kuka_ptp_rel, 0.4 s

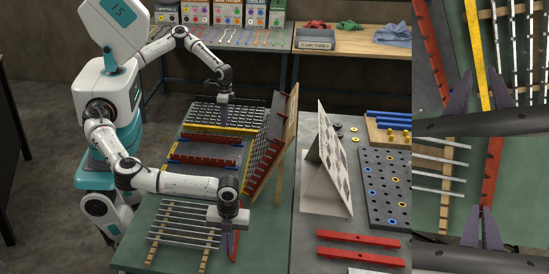R joints 81 61 -84 58 -93 86 -85, 512 -540 48, 0 0 -100, 99 -14 0, 7. L joints 110 38 -123 93 105 -70 37, 498 227 73, 0 0 -100, 17 99 0, 32. Torso joints 369. Base. Camera 500 -1460 1082, -5 84 -54, 100 4 -2

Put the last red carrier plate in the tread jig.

R: PTP_REL {A1 1.34, A2 -0.82, A3 -0.12, A4 -1.23, A5 0.22, A6 4.17, A7 1.19}
R: GRIP(0.0)
L: PTP_REL {A1 0.10, A2 0.29, A3 -0.03, A4 0.28, A5 -0.10, A6 0.08, A7 0.01}
